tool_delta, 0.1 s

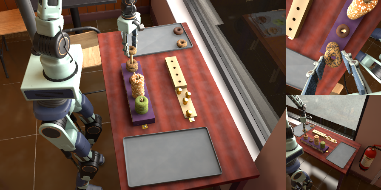R -70 933 1080, 0 100 -1, -56 -1 -83, 51. Base. Camera 1113, -1 76 64, 100 1 0

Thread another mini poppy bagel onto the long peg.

R501501520500500500499 B500500500
